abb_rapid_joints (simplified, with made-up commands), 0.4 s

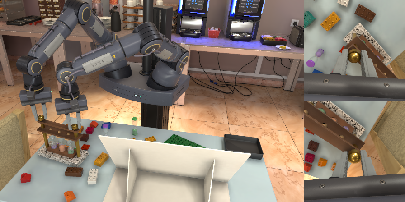R joints -24 59 -36 69 11 59 129, 594 -160 179, 0 0 -100, 75 -66 0, 24. L joints -9 64 26 64 -45 71 -88, 575 4 180, 0 0 -100, 75 -66 -1, 24. Torso joints 525. Base. Camera 1158 632 742, -78 -39 -48, -46 89 3
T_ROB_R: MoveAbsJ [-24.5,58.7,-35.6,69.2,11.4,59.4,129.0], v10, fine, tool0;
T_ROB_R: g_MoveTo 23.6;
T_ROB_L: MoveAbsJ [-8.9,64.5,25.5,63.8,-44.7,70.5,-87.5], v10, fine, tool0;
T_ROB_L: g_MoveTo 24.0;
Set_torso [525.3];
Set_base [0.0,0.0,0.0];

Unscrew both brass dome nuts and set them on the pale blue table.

T_ROB_R: MoveAbsJ [-18.7,56.0,-23.9,69.2,-0.5,58.8,83.3], v150, fine, tool0;
T_ROB_R: g_MoveTo 0.1;
T_ROB_L: MoveAbsJ [-13.2,63.2,17.1,63.8,-37.3,67.6,-37.8], v100, fine, tool0;
T_ROB_L: g_MoveTo 0.3;
Set_base [0.0,-0.1,0.0];
